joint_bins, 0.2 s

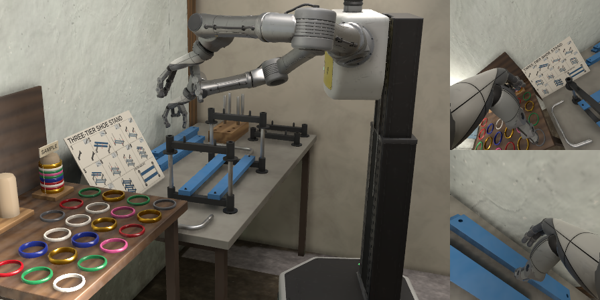R joints 34 46 -35 65 37 -48 35, 745 -508 111, -1 0 -100, 97 -24 -1, 61, tips 12 13 134, 26 89 135, 7 89 136, -11 44 71. L joints 72 90 -67 110 -97 50 -151, 595 320 434, 7 -2 -100, -97 25 -7, 104, tips 9 10 133, 25 -112 135, 6 -113 135, -11 -113 131. Torso joints 741. Base. Camera 356 2009 809, 6 -95 -31, -100 -7 0

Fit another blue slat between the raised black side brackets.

132 123 128 107 130 138 124 149 128 128 128 128 128 128 128 128 128 128 128 128 128 128 128 128 128 128 128 255 128 128 128 128 128 128 128 128 128 128 128 128 128 128 128 128
